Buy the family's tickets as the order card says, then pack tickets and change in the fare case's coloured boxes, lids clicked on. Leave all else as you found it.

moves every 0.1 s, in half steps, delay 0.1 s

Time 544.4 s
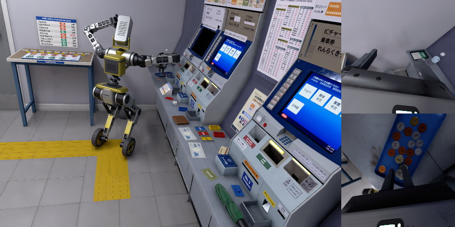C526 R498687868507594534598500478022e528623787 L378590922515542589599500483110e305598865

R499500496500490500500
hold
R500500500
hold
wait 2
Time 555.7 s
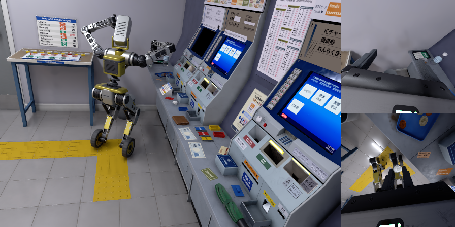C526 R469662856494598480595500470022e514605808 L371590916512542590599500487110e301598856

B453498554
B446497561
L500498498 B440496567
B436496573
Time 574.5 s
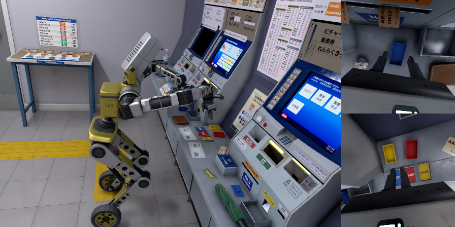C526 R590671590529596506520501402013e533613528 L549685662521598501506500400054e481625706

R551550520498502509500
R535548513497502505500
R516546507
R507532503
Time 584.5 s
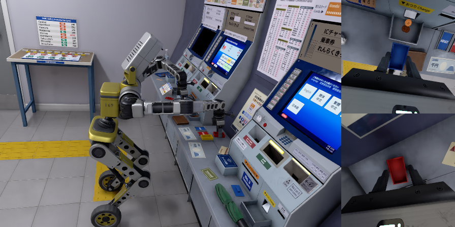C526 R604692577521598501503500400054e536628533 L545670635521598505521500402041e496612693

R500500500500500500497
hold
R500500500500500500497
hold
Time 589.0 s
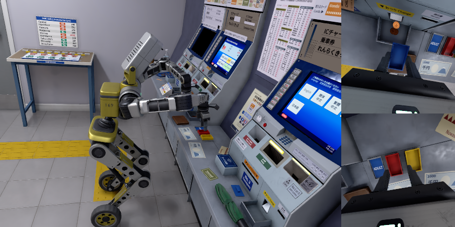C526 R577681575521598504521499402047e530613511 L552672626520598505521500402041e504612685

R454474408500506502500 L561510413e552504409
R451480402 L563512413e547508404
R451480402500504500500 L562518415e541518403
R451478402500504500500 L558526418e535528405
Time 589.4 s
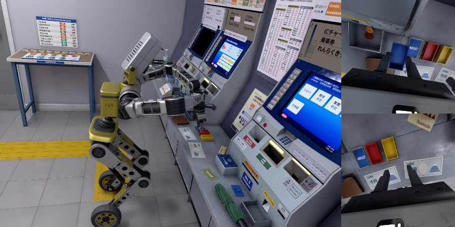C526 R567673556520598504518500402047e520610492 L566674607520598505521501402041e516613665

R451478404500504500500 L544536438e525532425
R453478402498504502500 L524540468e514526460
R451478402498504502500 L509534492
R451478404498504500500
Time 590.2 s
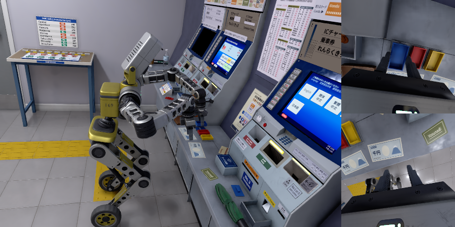C526 R547664517521598504513501401047e489623462 L575683594521598505521500402041e521620649

R499500496
hold
hold
hold
L502514498500498502500
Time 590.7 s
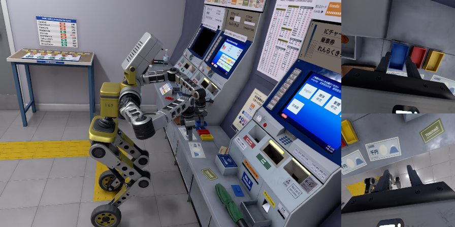C526 R546664515520598503512500401047e488624461 L575683594521598505521500402041e521620649

L502528498498498502500
L500532498
L500528500
L500522500
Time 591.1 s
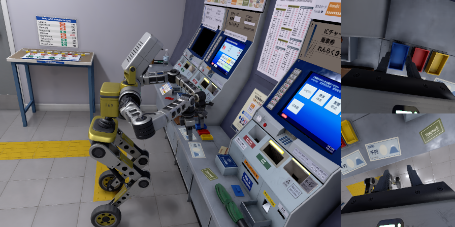C526 R546664515520598503512500401047e488624461 L575688593520598504522500402041e522623649

L500514500
L500506500
hold
hold
L500504500500500500506
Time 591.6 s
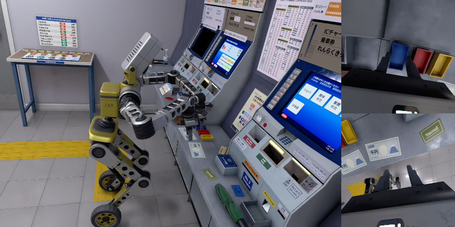C526 R546664515520598503512500401047e488624461 L575691593520598504522500402041e522625649

hold
hold
L500498500
L500488500
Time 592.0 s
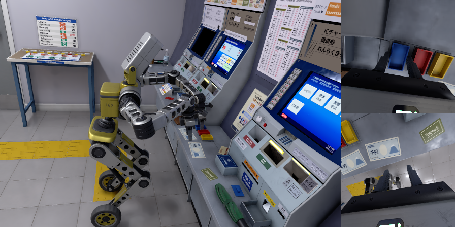C526 R546664515520598503512500401047e488624461 L575691593520598504522500402047e522625649

L500472500
L496450509504502499500
L487432525509508496500e486452521
L477436544514514491500e479442537
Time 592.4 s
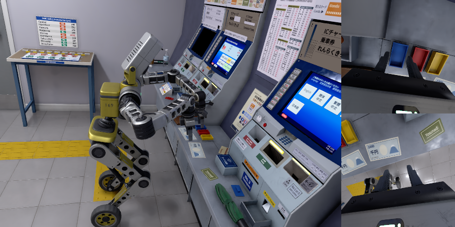C526 R546664515520598503512500401047e488624461 L575685594520598505521501402047e522622649

L468458560520518488500
L463474569524520487497
L462478571526520488500
L462478571526522488497
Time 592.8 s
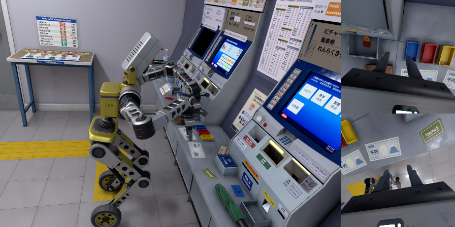C526 R546664515520598503512500401047e488624461 L569676604529595514511511401046e516612660

L463478569526522486500
L463478569526520486497e463466547
L462478569526520486500e459468546
L462478569526522486497e455474548
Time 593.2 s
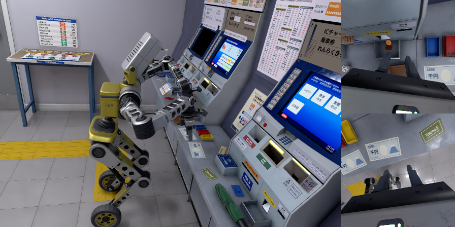C526 R546664515520598503512500401047e488624461 L560670621543586527496531405038e509605671

L462478569526522486500
L463476567526520486497
L463476567526520486500
L469480558522518489497
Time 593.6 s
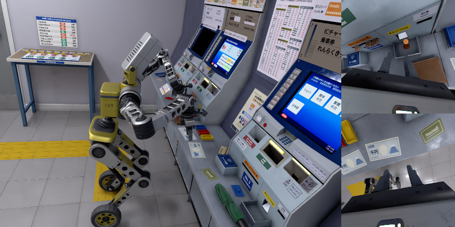C526 R546664515520598503512500401047e488624461 L553666635556576533486548413032e499600682

L476486542517512492500
L487492523509506496497
L494496509504502499500
L498500502502500500497
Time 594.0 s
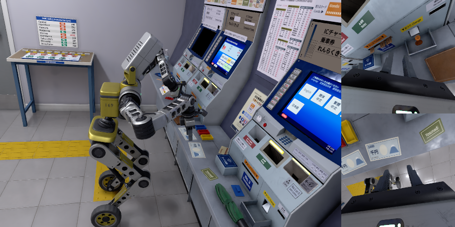C526 R546664515520598503512500401047e488624461 L547662645565566536481561423026e490600690

L500502500500500500500
L500502500500500500497
L500500500
L502500500500500500497
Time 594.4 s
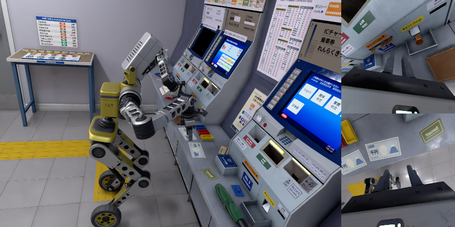C526 R546664515520598503512500401047e488624461 L547662646566566537481562424020e490600691

hold
L500500500500500500497 B497500497
B489500487
B478501472
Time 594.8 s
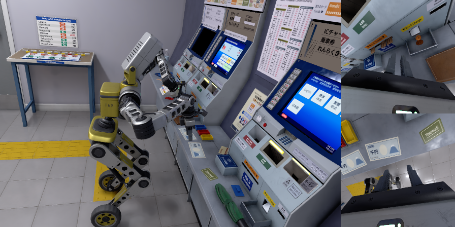C526 R546664515520598503512500401047e487624461 L547662646566566536481562424014e490600690

B468501457
R498500498 L500498498 B459502445
B451503437
R498498498 B447503431
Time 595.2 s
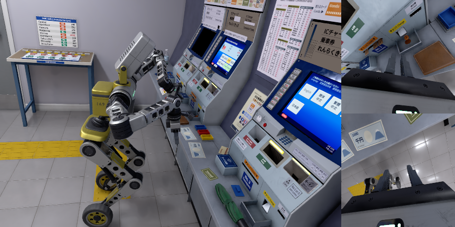C526 R524664503520598500500500400047e459624456 L541662632570566529472562427014e490600683

L498500498 B445503428
R500500500 Le499494496 B446504428
L500500500 B449504432
B454503440
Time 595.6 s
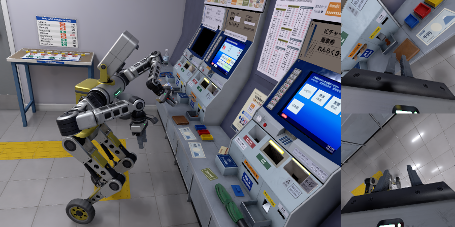C526 R481664487520598496479500402047e408624455 L525662609574566513457562434014e486600670

B461502450
L500500502 B471501462
B482500475
B494500489
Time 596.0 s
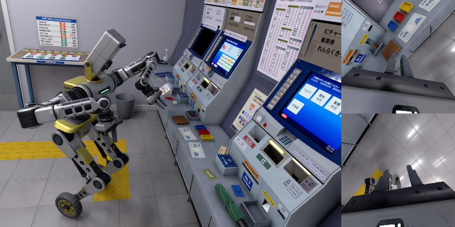C526 R448664482520598493464500407047e371624461 L510661596575566501447562442014e482599662

R504502501 L502502502 B506500492
B517500484
B528499470
R500500498 L501500496 B539498457
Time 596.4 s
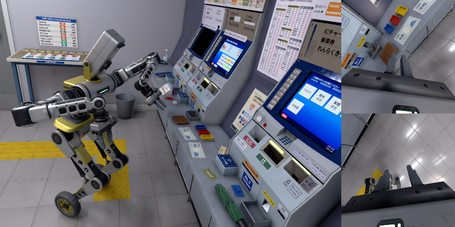C526 R445664479519598492460500408047e367624462 L512662591575566498445562444014e486600658

R500500498 B548498446
B556497438
B561496432
R500502498 B564496429
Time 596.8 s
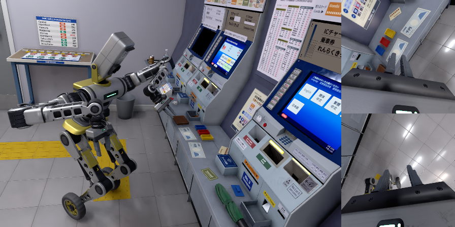C526 R445664463518598489446500416047e365624458 L528662563574566486437562453014e513600633

L500500498 B565496428
B565495428
B562495431
B556496437
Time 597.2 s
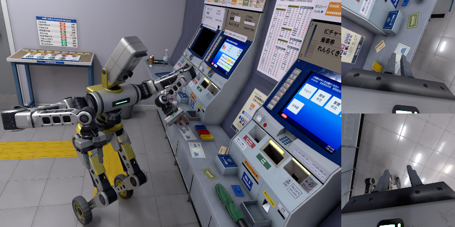C526 R441664443515598486431500427047e361624452 L543662525570566473429562466014e544599591

B548498446
B540499456
B530499467
B519499479
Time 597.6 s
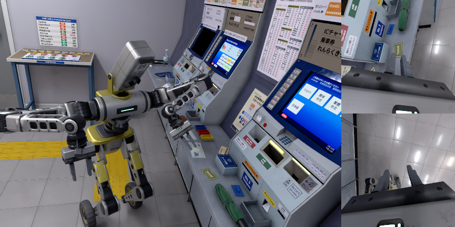C526 R434664424512598484419500441047e358624449 L549662487564566461424562480014e561599555

R500498502 L499498504
R502498502 B501500502
L501498504 B500500511
B501500519
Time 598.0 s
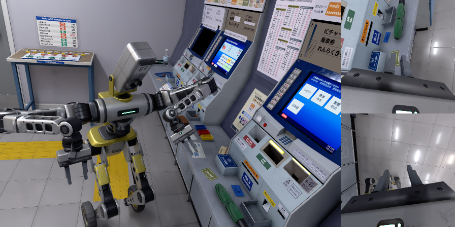C526 R432664419512598483416500445047e358624447 L549662477562566457423562483014e564600547

B502500527
L500500502 B502501533
R502500500 B503501540
B503500547
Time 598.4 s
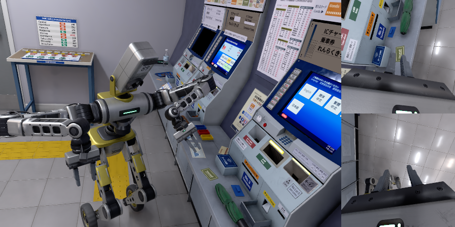C526 R440664418513598484420500440047e365624440 L554662483565566461424562479014e564600555

L502500500 B503500554
B504500559
B504500564
R502500500 B504500569
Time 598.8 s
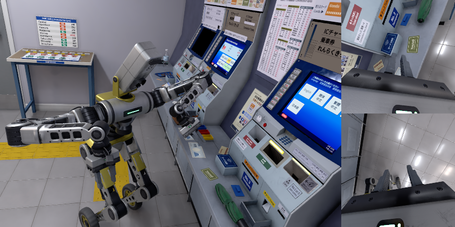C526 R460664417515598486430500429047e384623428 L562662499570566471428562468014e561600573

L498500502 B504500573
B505500577
B505501580
B505501582
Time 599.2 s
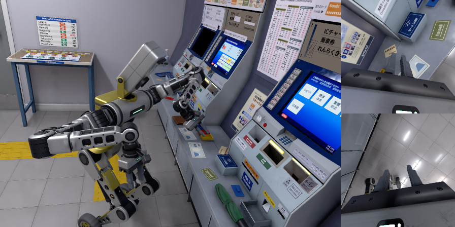C526 R487664421517598489446500416047e411623415 L570662522574566487437562453014e553600596

B505500583
R500500500 B505500583
B505500583
B504501582
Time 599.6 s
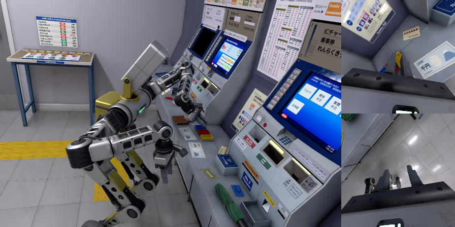C526 R521664435520598495472500404047e446623408 L572662555575566508452562437014e537600618

B504501581
B505500579
B505500576
B504500572
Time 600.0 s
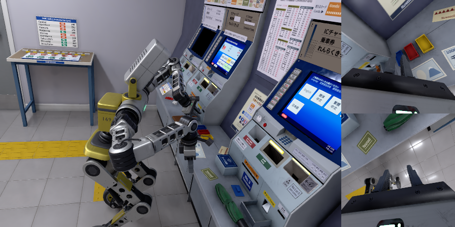C526 R546664455520598499496500400047e480623410 L566662584571566526469562428014e517600636

B504501567
B504500562
L502500500 B503500557
B503500552
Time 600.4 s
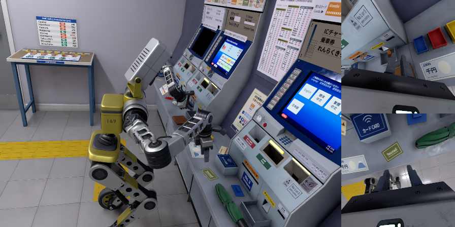C526 R561664473520598503515500401047e507623418 L557662604565566538483562423014e497600647

B503500546
R500500498 B502500539
B502500531
L500500498 B501500523
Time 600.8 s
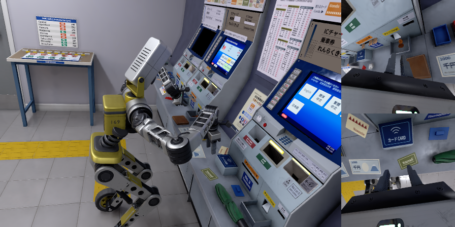C526 R571664490519598506530500405047e525623427 L548662619558566548495562421014e483600652

B501500516
R500500498 L502500498 B501500509
hold
hold
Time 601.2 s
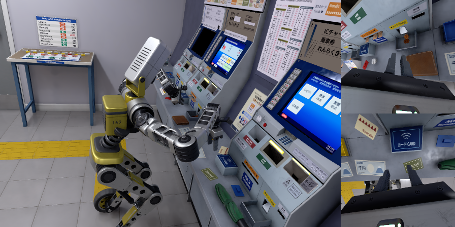C526 R574664498519598508536500407047e531624431 L543662624555566552500562421014e477600653

hold
hold
hold
L502500508506504499500
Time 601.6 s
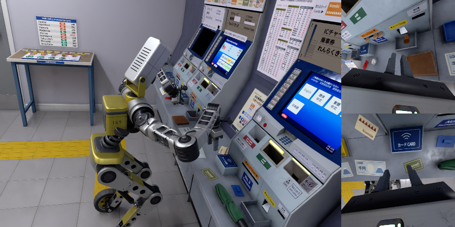C526 R575664498519598508536500407047e531624431 L543662624555566552500562421014e478600653

L506500517512508498500
L510500529517512494500
L512502538525516491500e486524519
L513502542529518490500e481538528
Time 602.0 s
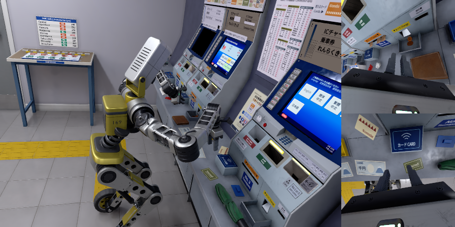C526 R575664498519598508536500407047e531624431 L545662629561558554497570428014e476601655

L513500542529518492500e478546529
L513500540529518492500e472548531
L513500540529518492500e465546530
L513500540529518490500e459548529
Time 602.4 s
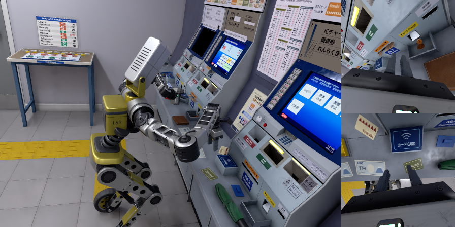C526 R575664498519598508536500407047e531624431 L547662637570544556493582443014e471610661

L515500540529518490500e456550526
L515500540529518490500e454550522
L513500540529518490500e449548519
L513498540529518492500e446546515
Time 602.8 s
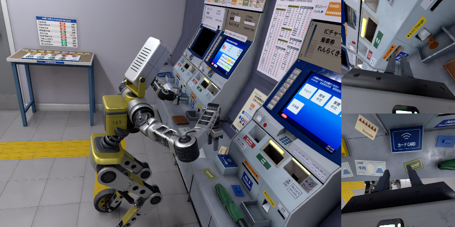C526 R575664498519598508536500407047e531624431 L550662646580527553493593463014e462620667

L512498538529518492500e445544512
L514500538529518490500e449540509
L516506537529518490500e460536504
L526524535525516493500e486530503
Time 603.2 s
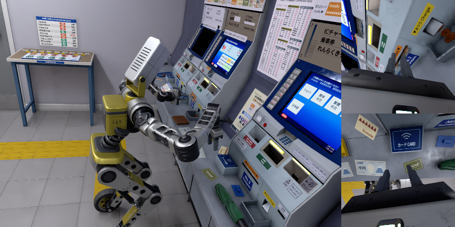C526 R575664498519598508536500407047e531623431 L554662655589509545497599487014e451630669

L537544531519514494500e515534503
L537546521511508496500e531530502
Re500502500 L528538508e528524498
L515518501
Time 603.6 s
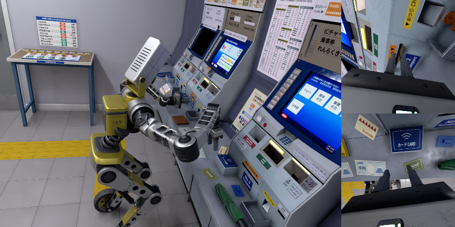C526 R575664498519598508536500407047e531624431 L561671661592500538500600500014e452637669

L504506501500500500500
hold
hold
hold
L511500502
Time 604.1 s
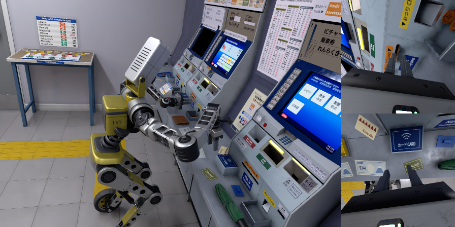C526 R575664498519598508536500407047e531624431 L562672661592500538500600500014e454638669

L522498506
L528498508
L526500509
L517502505
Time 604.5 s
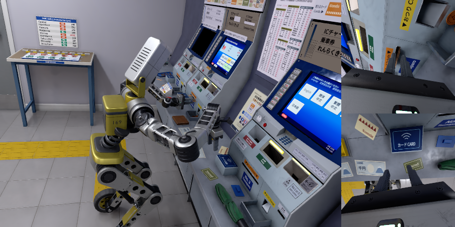C526 R575664498519598508536500407047e531624431 L566672662593500538500600500014e457638669

hold
hold
L500498498500500500486
hold
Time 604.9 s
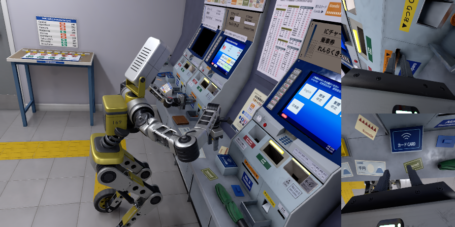C526 R575664498519598508536500407047e531624431 L568672663592500538500600500014e459639669

hold
hold
hold
hold
L481500498
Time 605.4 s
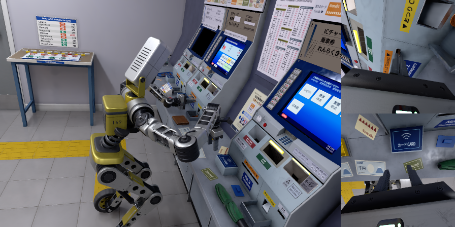C526 R575664498519598508536500407047e531624431 L568672662592500538500600500000e459638669

L461500492
L447502489
L440496486
L441472482500500502500
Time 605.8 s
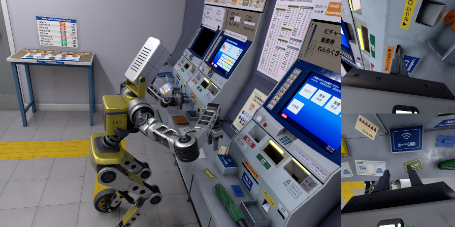C526 R575664498519598508536500407047e531624431 L563672661592500538500600500000e453639669

L453450471499500506500
L486460442495500517500
Re500500500 L516482413492500528500e562470503
L533498395491500535500e608458500
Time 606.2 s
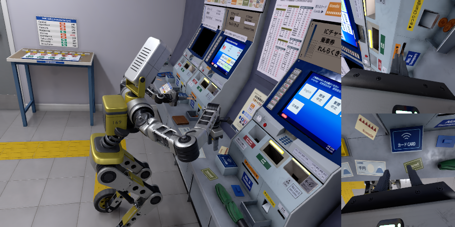C526 R574664498519598508536500407047e531624431 L552665654592506538494600499000e444637669

L533500393493500536500e622456488
L531502393492500539500e627450473
L529502396492500539500e626448457
L529500394491500537500e619450446
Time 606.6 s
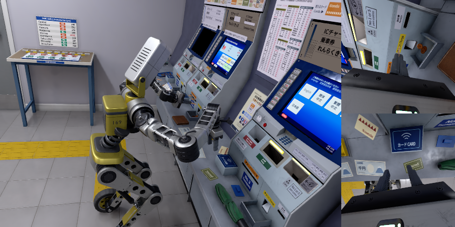C526 R575664498519598508536500407047e531624431 L558664631587533537468594493000e469628666

L529500394491500537500e611458436
L529500394491500537500e601458426
L527502394489500537500
L529504394491500537500
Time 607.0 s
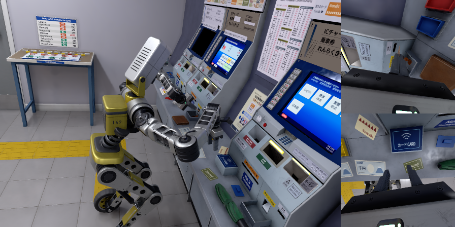C526 R575664498519598508536500407047e531624431 L564664611577554535446584489000e493618653

L533512397493500534500
L542532407493500526500
L547550425494502518500
L543550452
